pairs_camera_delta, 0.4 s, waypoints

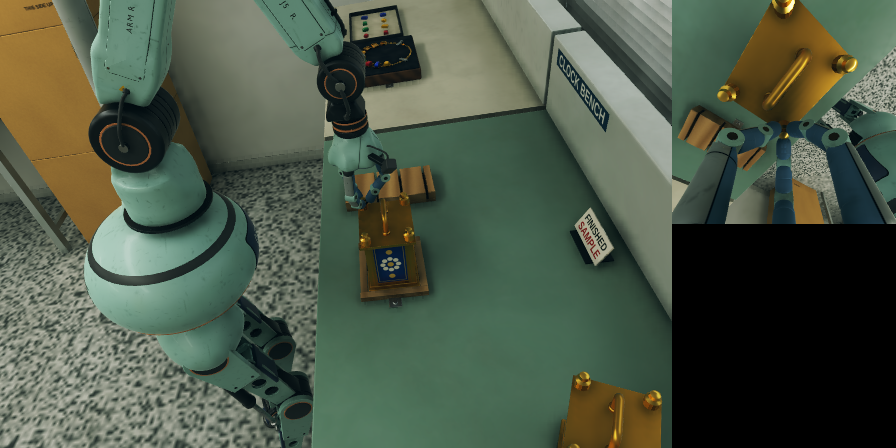R 50 -49 944, 16 73 66, -98 21 1, 10, tips 0 -12 146, 11 6 146, -12 7 146. Base. Camera 755, -17 -73 -66

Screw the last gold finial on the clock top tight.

position x=-1 y=-3 z=-3 rotation rx=-4.9 ry=-22.0 rz=-19.8 grip=+8 thumb thumb_x=+0 thumb_y=-4 thumb_z=+0 index index_x=+3 index_y=+2 index_z=+0 middle middle_x=-2 middle_y=+1 middle_z=+0 | base forward=+0 left=+0 turn_left=+0.0
